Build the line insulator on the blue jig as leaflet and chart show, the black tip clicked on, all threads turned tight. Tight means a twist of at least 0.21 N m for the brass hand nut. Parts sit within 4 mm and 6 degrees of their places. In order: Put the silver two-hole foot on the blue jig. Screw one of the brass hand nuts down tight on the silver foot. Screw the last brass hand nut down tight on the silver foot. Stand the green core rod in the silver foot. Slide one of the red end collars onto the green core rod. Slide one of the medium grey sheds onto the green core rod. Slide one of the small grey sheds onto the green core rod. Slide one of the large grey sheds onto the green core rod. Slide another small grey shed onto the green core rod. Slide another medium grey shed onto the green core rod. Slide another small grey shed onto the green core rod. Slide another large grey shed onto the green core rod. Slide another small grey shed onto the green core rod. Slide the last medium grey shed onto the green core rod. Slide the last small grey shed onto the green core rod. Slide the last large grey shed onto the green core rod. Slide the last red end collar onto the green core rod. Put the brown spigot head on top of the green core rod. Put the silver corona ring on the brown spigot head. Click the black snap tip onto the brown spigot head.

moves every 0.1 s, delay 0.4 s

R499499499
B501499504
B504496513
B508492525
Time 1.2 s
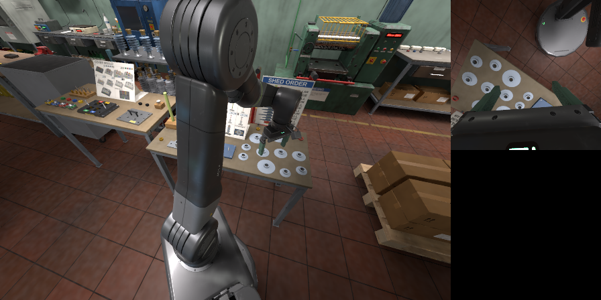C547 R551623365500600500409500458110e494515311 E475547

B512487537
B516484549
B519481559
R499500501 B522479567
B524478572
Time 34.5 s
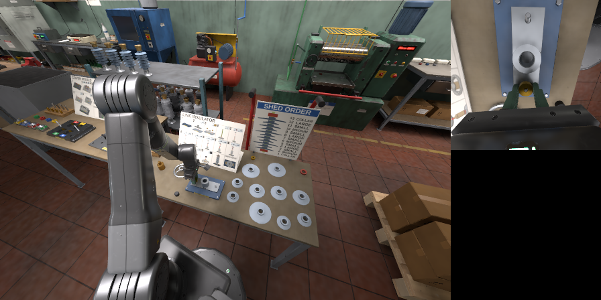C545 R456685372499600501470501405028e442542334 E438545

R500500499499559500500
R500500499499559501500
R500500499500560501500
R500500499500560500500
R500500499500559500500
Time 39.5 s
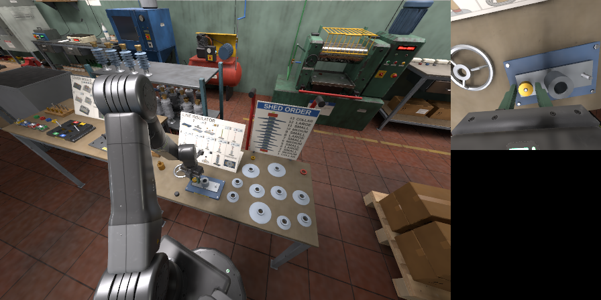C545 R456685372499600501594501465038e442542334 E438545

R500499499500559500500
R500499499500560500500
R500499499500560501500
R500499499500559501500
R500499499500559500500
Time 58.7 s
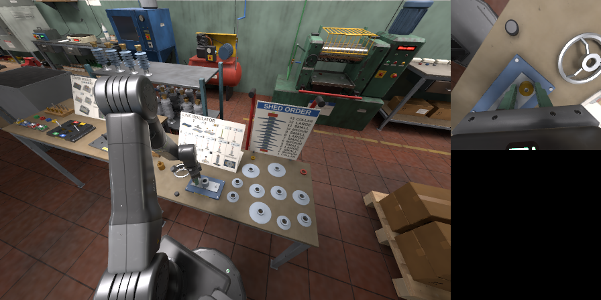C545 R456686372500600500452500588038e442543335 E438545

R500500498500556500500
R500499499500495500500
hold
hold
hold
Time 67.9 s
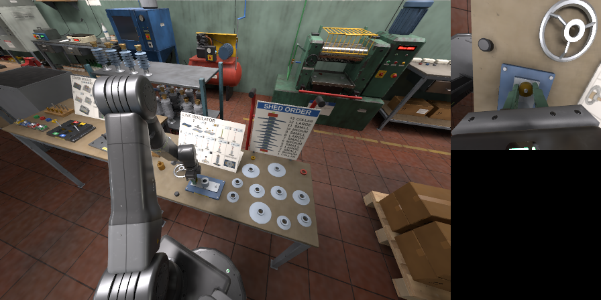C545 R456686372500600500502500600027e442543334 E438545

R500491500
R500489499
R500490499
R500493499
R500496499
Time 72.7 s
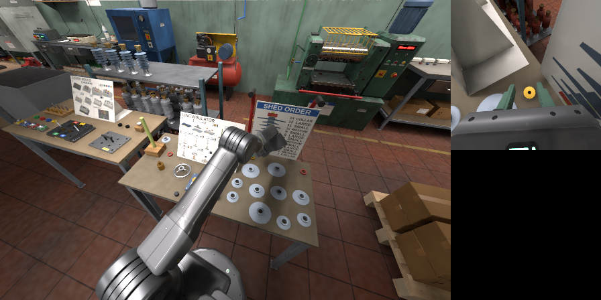C545 R542681420458581541570500571044e509585339 E438545

R503508501
R503514501
R502518501
R501515500
R500510499
R499505500
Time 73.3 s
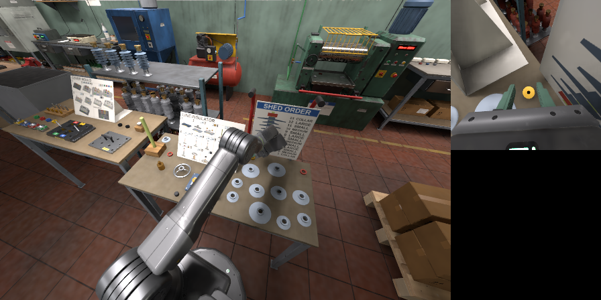C545 R543682421458581541570500571044e509587340 E438545

R499503500
hold
hold
R498500499500500499460
R498500499500500499460
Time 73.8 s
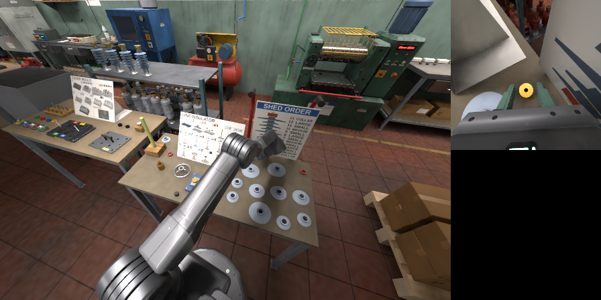C545 R544689421458581541570500571044e510593341 E438545

R499499500500500500460
hold
R499499500500500500468
hold
hold
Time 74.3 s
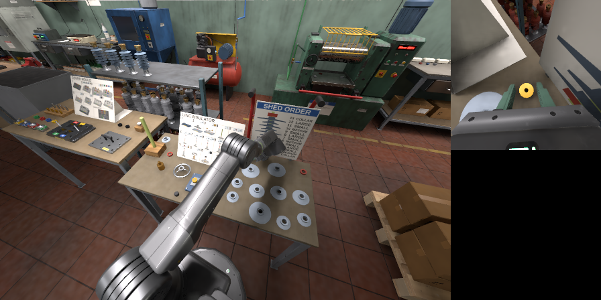C545 R543690421458581541570500571044e510593341 E438545

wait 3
R499494499
R499486499500499500500
R497475496500498500500
R494468491501496500500
R486463480501489501500
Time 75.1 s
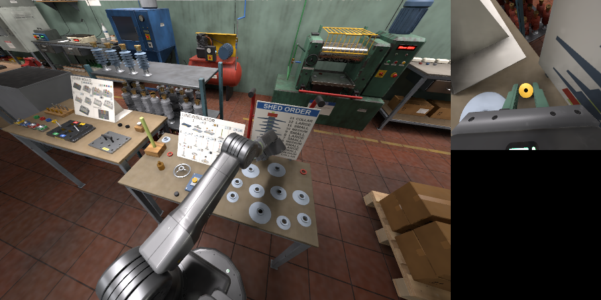C545 R544690421458581541570500571029e510593341 E438545

R478462468501481502500
R471466460500475502500
R466471456500472501500
R461477455499469500500
R458481455499467500500
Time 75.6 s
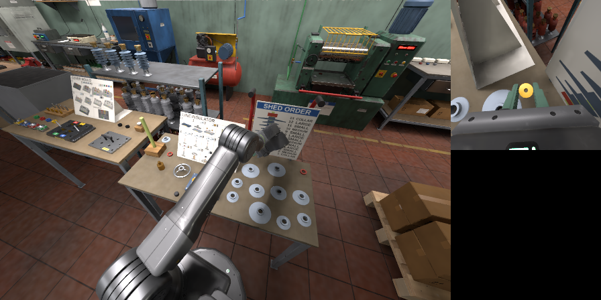C545 R540675415453580537561499579029e509582338 E438545

R456487457499466499500
R455492458499466499500
R453497459499466499500
R452503461499467499500
R453510464500467499500
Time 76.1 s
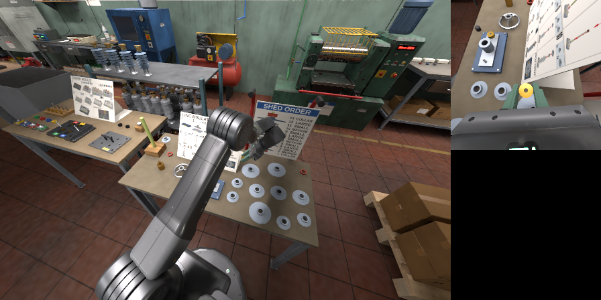C545 R523663394441580511518499598029e502564333 E438545

R456516467500468499500
R466521474499473500500
R477523483499480500500
R488520490500487500500
R495514495500492500500
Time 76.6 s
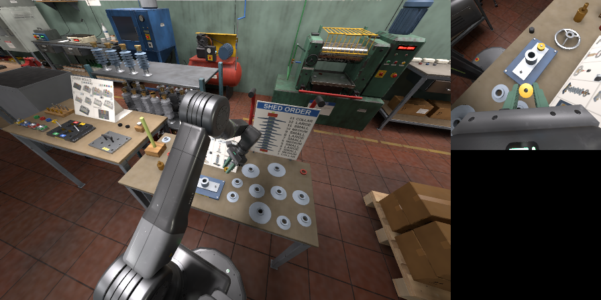C545 R497664372448581473453499588029e486552334 E438545

R498509498500496500500
R499505499500498500500
hold
hold
hold
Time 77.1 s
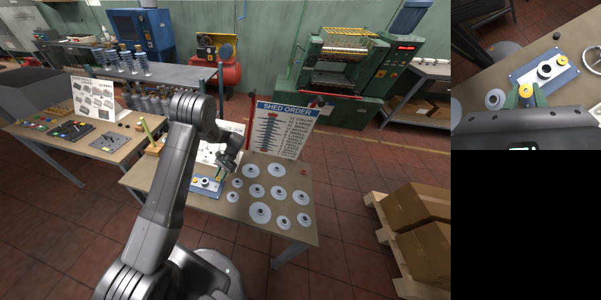C545 R488674365458581458430500571029e478555339 E438545

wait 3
R498500499
R497501497
R496501496
R495501496
R495501496
R496501496
R496500495
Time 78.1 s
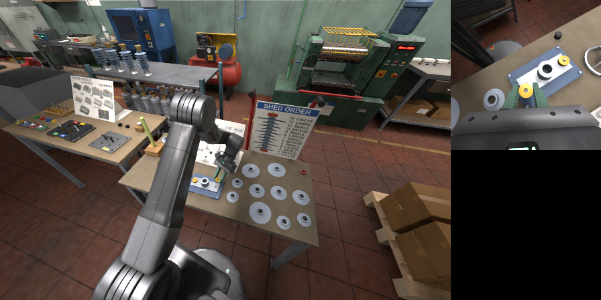C545 R488675365459581458429500570029e478556340 E438545

R495500495
R495502496
R496503497
R497503497
R498504498
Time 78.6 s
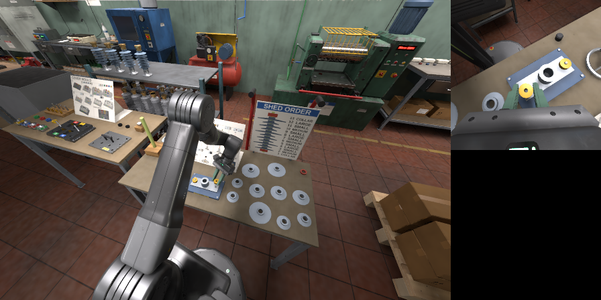C545 R486676363459581458429500570029e477555340 E438545

R499505499
R500505500
R500504499
R500504499
R499505499
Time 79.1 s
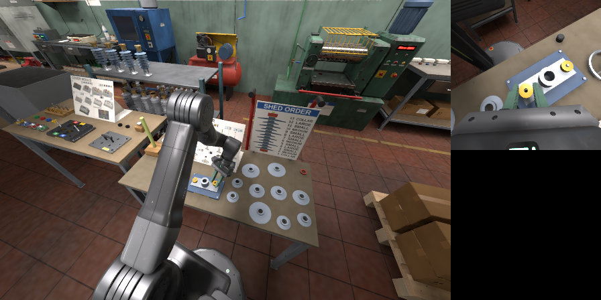C545 R484678361459581458429500570029e476555340 E438545

R499505499
R500505500
R500505500
R500504499
R499503500
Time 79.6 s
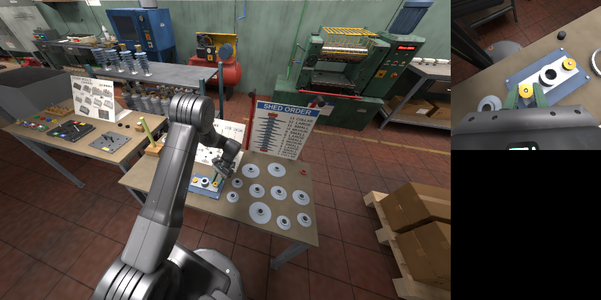C545 R484681361459581458429500570029e477557341 E438545

R499502500
hold
hold
R499500500
hold
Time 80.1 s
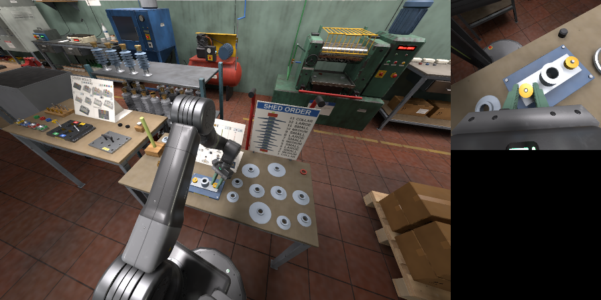C545 R484683361459581458429500570029e477559343 E438545

hold
hold
R499499499
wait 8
R499499499500500500510
R499499499500500500509
hold
hold
R500500500
hold
R500501500501498500500
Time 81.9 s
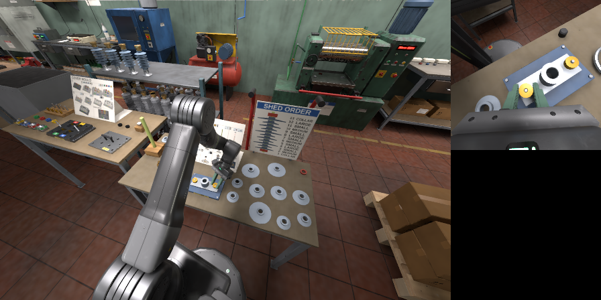C545 R484683361459581458429500570030e477559342 E438545

R500502500501494499500
R500502499502487498500
R500501499503479497500
R501500499505470497500
R501500499506463497500
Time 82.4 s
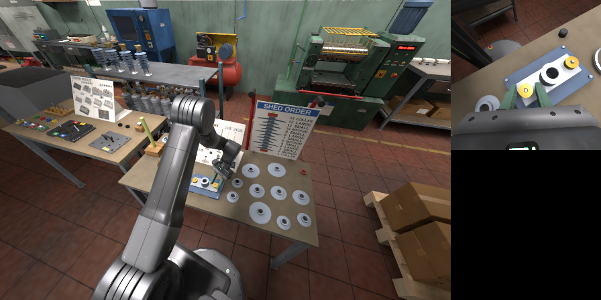C545 R484683361459581458428500570038e477559342 E438545

R501500499507459498500
R502500500508457499500
R502500500508457500500
R501499501508457501500
R501500501508457502500
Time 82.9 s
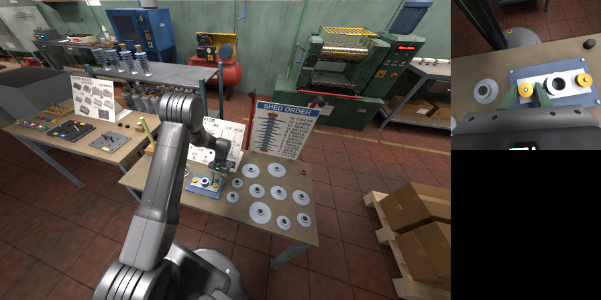C545 R485684361479585451408500538038e467557344 E438545

R501500501507457503500
R501500501506457505500
R500499501506457506500
R500499500505457507500
R500500500504457507500
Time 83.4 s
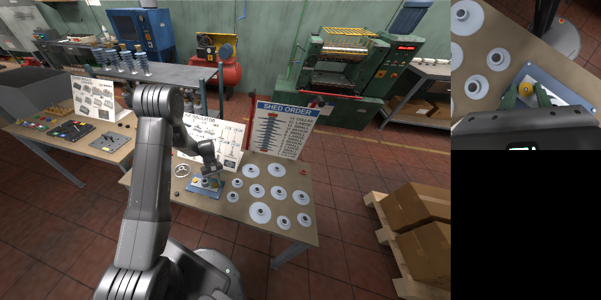C545 R486684362516592463408499460038e456550340 E438545

R500500501502458507500
R499500501501458508500
R499499501500458508500
R499499500499459507500
R499499499498460506500
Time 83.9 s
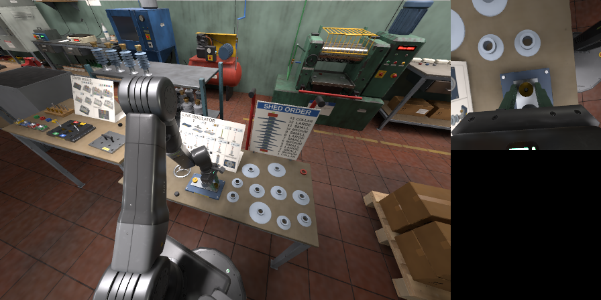C545 R486684362524597493474500404038e455543335 E438545

R499500499496460506500
R499500499495461505500
R499500499495465505500
R499499499496471504500
R500499499497480502500
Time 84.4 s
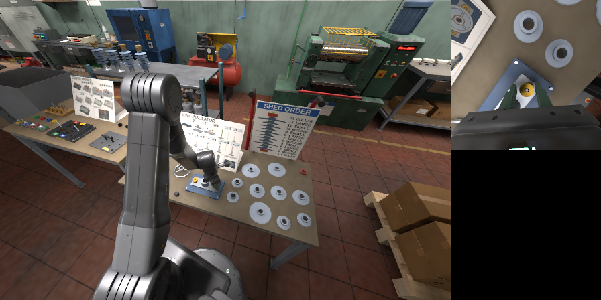C545 R486684363510599506548500412038e459541331 E438545

R500500499498492501477
R499500500499510500500
R499499500500527500500
R499499499500544500500
R499499500501555500500
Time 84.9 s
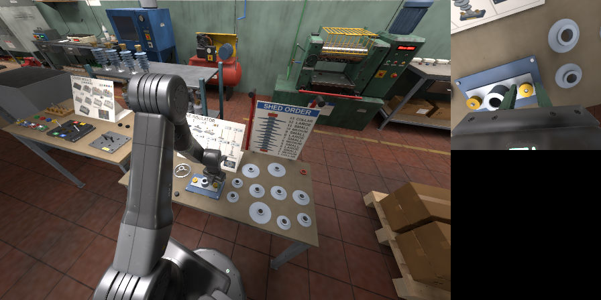C545 R485684363500600501588500453038e463541331 E438545

R499499500501559500500
R499499500500560500500
R499499500500560500500
R499499501501560500500
R499499501501560500500
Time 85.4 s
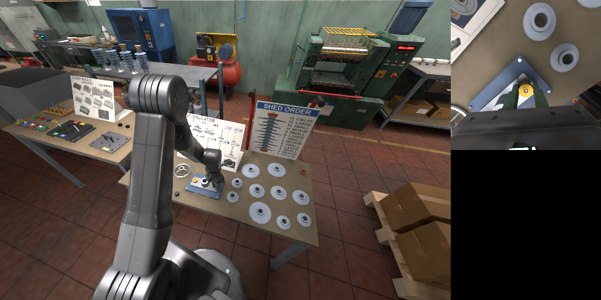C545 R486684363500600500548500412029e463541332 E438545

R499499502501560500500
R499499502501560500500
R499499502501560500500
R499499502501560500500
R499499502501560500500
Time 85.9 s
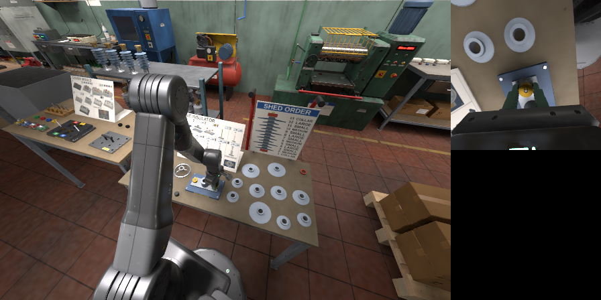C545 R486685362500600500443500418029e463541332 E438545

R500499503501560500500
R500499503501560500500
R500499502501560499500
R501499502501560499500
R501499502501559500500
